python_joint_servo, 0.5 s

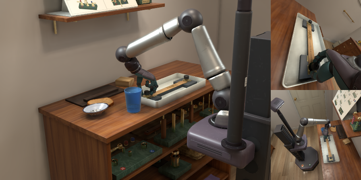R joints -2 31 16 88 -32 92 145, 491 9 50, 0 0 -100, -49 -87 0, 31, tips 15 24 124, 24 70 126, 6 69 125, -10 43 56, -22 42 51. Torso joints 506. Base. Camera -574 1205 642, 65 -68 -34, -73 -68 -3
arm.servo_j([-0.038, 0.544, 0.276, 1.534, -0.559, 1.599, 2.534])
arm.gripper.move(0.031)
arm.move_thumb(0.015, 0.024, 0.124)
arm.move_index(0.024, 0.070, 0.126)
arm.move_middle(0.006, 0.069, 0.125)
arm.move_ring(-0.010, 0.043, 0.056)
arm.move_little(-0.022, 0.042, 0.051)
torso.move(0.506)
base.move(0.000, 0.000, 0.000)

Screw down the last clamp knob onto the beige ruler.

arm.servo_j([0.066, 0.247, 0.367, 1.962, -0.904, 0.947, 1.811])
arm.gripper.move(0.039)
arm.move_thumb(0.015, 0.020, 0.124)
arm.move_index(0.024, 0.073, 0.126)
arm.move_middle(0.006, 0.074, 0.125)
arm.move_ring(-0.010, 0.040, 0.065)
arm.move_little(-0.021, 0.039, 0.058)
